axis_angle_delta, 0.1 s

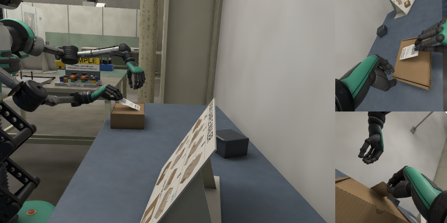R 560 143 930, 91 -4 -41, 41 0 91, 0, tips 15 42 124, 21 53 125, 4 52 125, -12 49 121, -27 50 109. L 621 266 970, 0 1 -100, -65 76 1, 20, tips 15 -29 124, 21 -64 125, 4 -65 125, -13 -65 121, -28 -67 110. Base. Camera 691 -1226 1232, 8 96 -26, 100 -7 6

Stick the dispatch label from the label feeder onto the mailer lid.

right position: -0.8 0.0 -1.9; rotation: 0.02 0.92 -0.40 0.1; thumb: -0.1 1.0 -0.3; index: 0.0 -0.6 -0.2; middle: 0.0 -0.4 -0.2; ring: 0.0 0.0 0.0; little: 0.0 0.0 0.0
left position: 0.0 0.0 0.0; gripper: 2.0; thumb: 0.0 0.0 0.0; index: 0.0 0.0 0.0; middle: 0.0 0.0 0.0; ring: 0.0 -0.1 0.0; little: 0.0 0.0 0.0
base: 0.0 0.0 0.0
